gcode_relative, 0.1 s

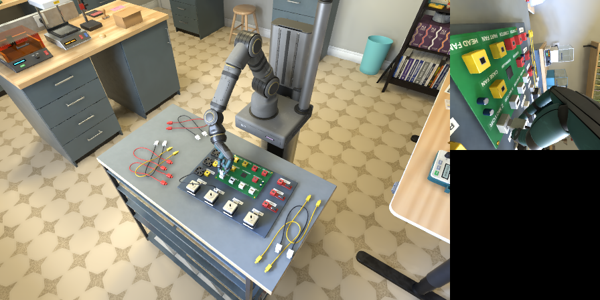R 511 93 907, 59 5 -81, 4 100 9, 5, tips 11 28 104, 13 52 105, 6 38 53. Base. Camera 1009 553 1758, -51 -45 -73, -62 78 -5

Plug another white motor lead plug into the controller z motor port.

G91 G1 X-0.3 Y0.3 Z-1.0 A0.5 B0.0 C-0.6 S0.0
